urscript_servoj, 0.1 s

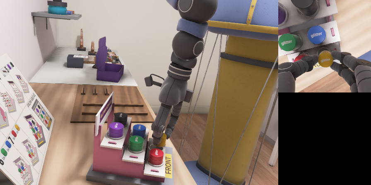R joints 88 3 -119 84 -66 -5 -28, 748 92 875, 8 -10 -99, -94 -35 -4, 29, tips 0 -26 177, 15 26 178, -15 25 178. Torso joints 879. Base. Camera 1212 423 1198, -69 -64 -34, -71 70 10
servoj([1.5291, 0.0555, -2.0809, 1.4707, -1.1462, -0.0876, -0.4967])
rq_move(207)
set_thumb([0.000, -0.026, 0.177])
set_index([0.015, 0.026, 0.178])
set_middle([-0.015, 0.025, 0.178])
set_torso([0.879])
set_base([0.000, 0.000, 0.0000])

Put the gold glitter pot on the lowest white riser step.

servoj([1.5254, 0.0556, -2.0833, 1.4616, -1.1420, -0.0881, -0.5037])
rq_move(231)
set_thumb([0.000, -0.016, 0.174])
set_index([0.015, 0.018, 0.176])
set_middle([-0.015, 0.016, 0.175])
set_base([0.000, 0.000, -0.0002])
